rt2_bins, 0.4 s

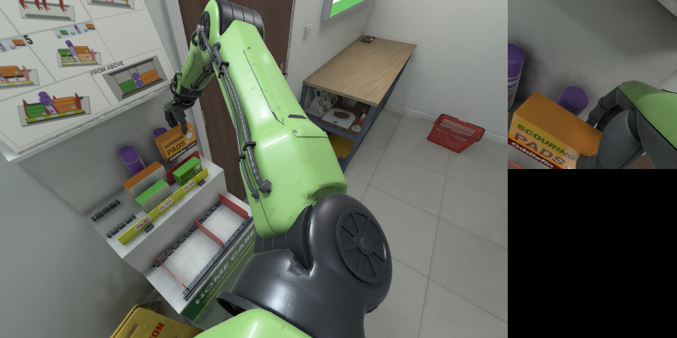R 623 -494 1164, 0 1 -100, 98 -19 0, 34, tips 15 22 124, 24 70 125, 6 70 125, -10 42 57. Base. Head -62 48. Camera 87 -70 1636, 32 -59 -74, -88 -47 0

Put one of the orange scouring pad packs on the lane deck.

0 85 134 140 170 130 137 204 128 128 128 128 128 128 128 128 128 128 128 128 128 128 128 128 128
